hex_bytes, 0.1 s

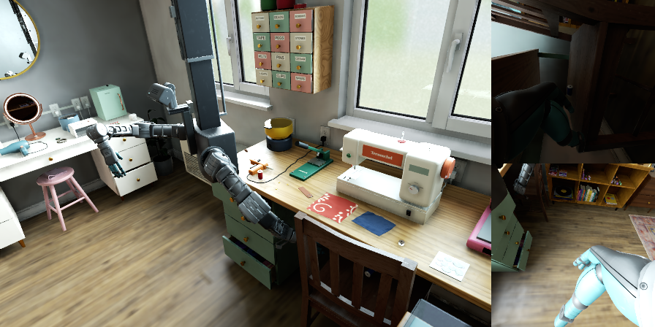R -738 714 1417, 12 87 48, 30 43 -85, 96, tips 15 -12 123, 21 106 124, 4 106 125, -13 107 122. L 261 1115 1110, 67 64 37, -57 12 81, 28, tips 15 -17 125, 15 -77 126, 6 -44 75, -10 -40 66. Base. Camera 1616, -4 47 88, 100 9 0

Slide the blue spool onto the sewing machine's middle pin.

8008008008008008000008008008008008008008008008008008008007A17598337FB7E57D1B3F800800800800800800800800800800800800800800800
